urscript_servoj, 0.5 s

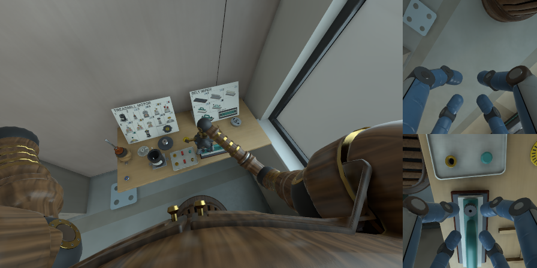R joints 60 22 -94 108 23 -105 84, 520 -104 922, 0 0 -100, 74 -67 0, 52, tips 0 -36 178, 36 0 178, 0 36 179, -35 0 179. L joints 37 75 99 140 -74 -96 -88, -7 594 1174, 0 0 -100, 0 -100 0, 40, tips 0 30 179, 30 0 179, 0 -29 179, -30 0 179. Torso joints 570. Base. Head -10 58. Camera 103 -10 1800, 52 -10 -85, -18 -98 0
servoj([1.0415, 0.3899, -1.6475, 1.8928, 0.4026, -1.8346, 1.4632]) # right
rq_move(187) # right
set_thumb([0.000, -0.036, 0.178]) # right
set_index([0.036, 0.000, 0.178]) # right
set_middle([0.000, 0.036, 0.179]) # right
set_ring([-0.035, 0.000, 0.179]) # right
servoj([0.6511, 1.3147, 1.7228, 2.4407, -1.2921, -1.6739, -1.5300]) # left
rq_move(203) # left
set_thumb([0.000, 0.030, 0.179]) # left
set_index([0.030, 0.000, 0.179]) # left
set_middle([0.000, -0.029, 0.179]) # left
set_ring([-0.030, 0.000, 0.179]) # left
set_torso([0.570])
set_base([0.000, 0.000, 0.0000])
set_head([-0.1822, 1.0130])

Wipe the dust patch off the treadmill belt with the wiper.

servoj([1.1890, 0.4552, -1.6634, 1.9708, 0.4811, -1.8881, 1.3619]) # right
rq_move(184) # right
set_thumb([0.000, -0.037, 0.178]) # right
set_index([0.037, 0.000, 0.179]) # right
set_middle([0.000, 0.037, 0.179]) # right
set_ring([-0.036, 0.000, 0.179]) # right
servoj([0.6513, 1.3152, 1.7215, 2.4407, -1.2933, -1.6743, -1.5300]) # left
set_middle([0.000, -0.030, 0.179]) # left
